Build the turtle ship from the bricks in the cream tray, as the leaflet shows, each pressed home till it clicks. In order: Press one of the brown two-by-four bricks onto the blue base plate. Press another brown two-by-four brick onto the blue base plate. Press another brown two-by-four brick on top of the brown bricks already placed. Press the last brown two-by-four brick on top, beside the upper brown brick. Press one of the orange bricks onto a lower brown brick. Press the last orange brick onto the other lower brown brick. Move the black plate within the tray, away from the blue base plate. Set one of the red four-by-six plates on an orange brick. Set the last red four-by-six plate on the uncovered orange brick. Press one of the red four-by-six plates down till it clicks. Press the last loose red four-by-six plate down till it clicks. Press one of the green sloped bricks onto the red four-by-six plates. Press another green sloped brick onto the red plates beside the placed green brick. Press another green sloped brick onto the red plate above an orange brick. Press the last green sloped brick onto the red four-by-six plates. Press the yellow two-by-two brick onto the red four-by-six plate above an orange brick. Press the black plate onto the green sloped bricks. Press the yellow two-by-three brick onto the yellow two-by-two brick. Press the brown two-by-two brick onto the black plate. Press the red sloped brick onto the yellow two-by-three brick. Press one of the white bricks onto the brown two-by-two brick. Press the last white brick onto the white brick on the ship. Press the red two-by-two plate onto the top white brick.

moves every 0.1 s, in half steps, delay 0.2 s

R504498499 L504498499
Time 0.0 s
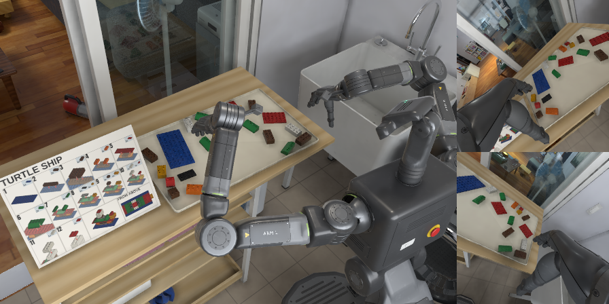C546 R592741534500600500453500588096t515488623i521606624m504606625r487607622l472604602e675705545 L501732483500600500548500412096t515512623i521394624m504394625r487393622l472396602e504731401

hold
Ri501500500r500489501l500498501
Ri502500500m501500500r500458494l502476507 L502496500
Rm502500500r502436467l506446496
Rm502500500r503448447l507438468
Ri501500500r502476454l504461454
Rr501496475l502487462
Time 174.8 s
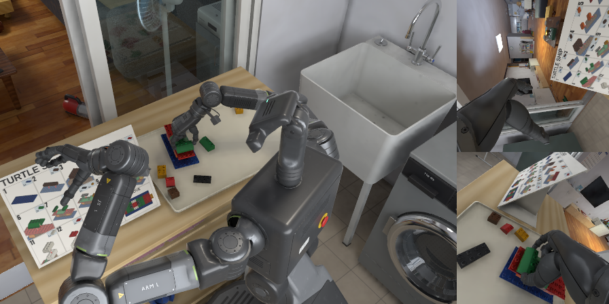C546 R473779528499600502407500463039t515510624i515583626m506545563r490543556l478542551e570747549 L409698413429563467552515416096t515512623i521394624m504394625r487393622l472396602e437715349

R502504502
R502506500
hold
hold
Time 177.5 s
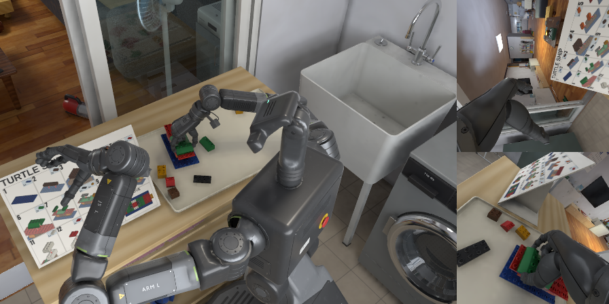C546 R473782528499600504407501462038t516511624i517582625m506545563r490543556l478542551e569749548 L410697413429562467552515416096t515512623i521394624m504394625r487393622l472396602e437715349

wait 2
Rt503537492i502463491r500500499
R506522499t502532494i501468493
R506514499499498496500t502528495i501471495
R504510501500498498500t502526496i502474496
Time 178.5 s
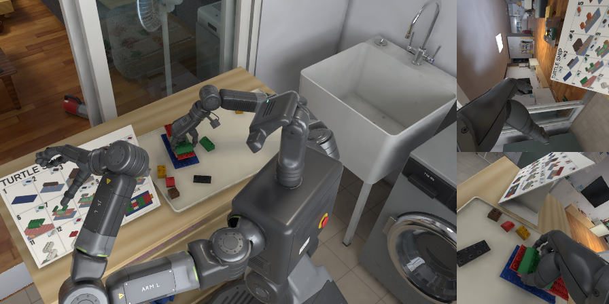C546 R473781528499600503407500462039t515510624i515583625m506545563r490543556l478542551e570749549 L409698413429563467552515416096t515512623i521394624m504394625r487393622l472396602e437715349

R502500502t501520498i502479497
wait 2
Rt501520498i502480498
R502498500t501510500i501490500
Rt500501500i499500500
R502496500t500499500i500501500
R502494500t500498500i500501500
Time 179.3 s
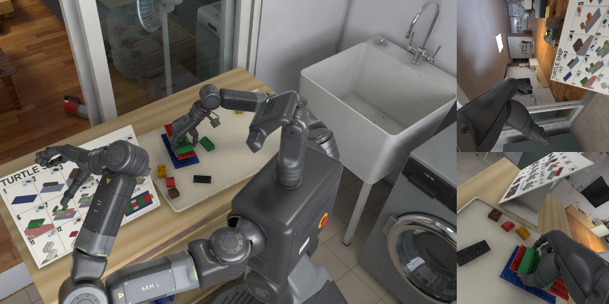C546 R473781528500600503408501462041t515509624i515584625m506545563r490543556l478542551e570749549 L409697413429563467552515416096t515512623i521394624m504394625r487393622l472396602e437715349

R502488500t500498500i500501500
R502480500t500497500i500502500
R505470503500496500500t500493500i500508500m500499504r500498504l500499503
R509460506500484500500t500495500i500507500m500498507
R515462513500470500500i500504500m500498508r500498507l501498506
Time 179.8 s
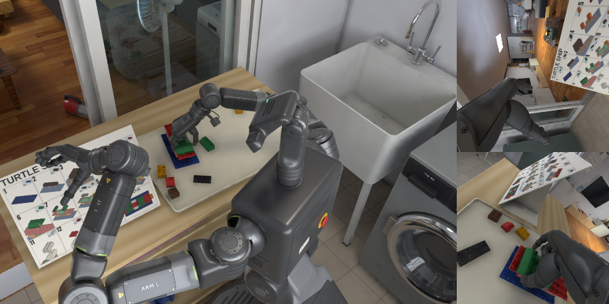C546 R473779528500600503408501462045t515506624i515586625m506545563r490543556l478542551e569747549 L409698413429563467552515416096t515512623i521394624m504394625r487393622l472396602e437715349

R520472519500454500500m500500506r500500504l500499504
R525486524500440500500m500501504r500500504l500500503
R530492529498428500500m500501503l500500502
R532496530498422498500r500500502
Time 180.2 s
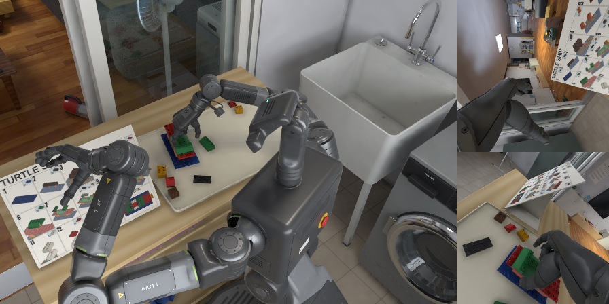C546 R476773531499600503418501442051t515502624i515592625m506543572r490541562l478540556e568745549 L409697413429563467552515416096t515512623i521394624m504394625r487393622l472396602e437715349

R535502534500416498500r500500502
R535506532500414498500l501500501
R535512532500412498500r500499501
R537516532500410498500r500499501e450472495
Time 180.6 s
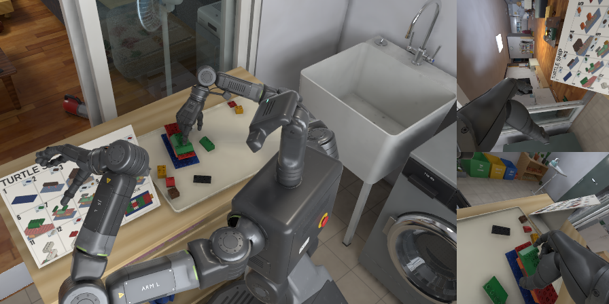C546 R482773537499600501458501409051t515502624i515592625m506544574r490541565l478540558e561744549 L409698413429563467552515416096t515512623i521394624m504394625r487393622l472396602e437715349

R537522534500410498500l500499501e457454498
R535528534500414500500e464442501
R533534532500420500500e467448498
R530540527502432500500e473462497
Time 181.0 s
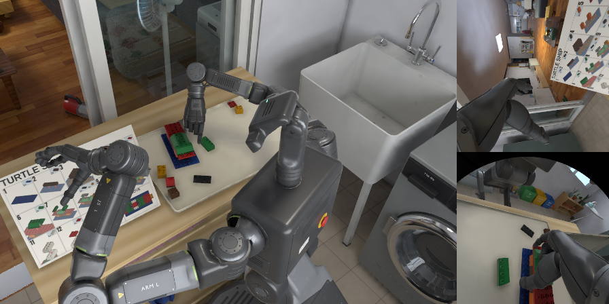C546 R489777544500600500522500402051t515502624i515592625m506544574r490540566l479539559e553736548 L409697413429563467552515416096t515512623i521394624m504394625r487393622l472396602e437715349

R525544522502446498500e478482494
R517538513500464500500e485490497
R509530506500482500500e491494498
R504516501e496494501
